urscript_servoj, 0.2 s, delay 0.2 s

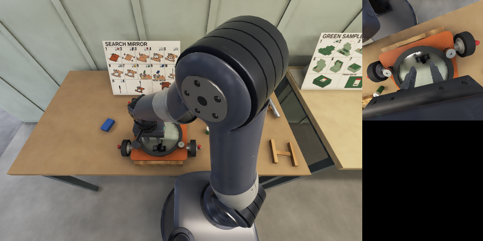R joints -49 26 107 0 47 51, 292 272 124, 0 0 -100, 3 100 0, 36. Torso joints 463. Base. Head 0 57. Camera 10 154 716, 54 0 -84, 0 -100 0
servoj([-0.8619, 0.4511, 1.8716, 0.0070, 0.8173, 0.8874])
rq_move(172)
set_torso([0.463])
set_base([0.000, 0.000, 0.0000])
set_head([-0.0006, 0.9956])

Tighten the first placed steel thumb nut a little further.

servoj([-0.7437, 0.3668, 2.0021, -0.0014, 0.7765, 0.2230])
rq_move(165)
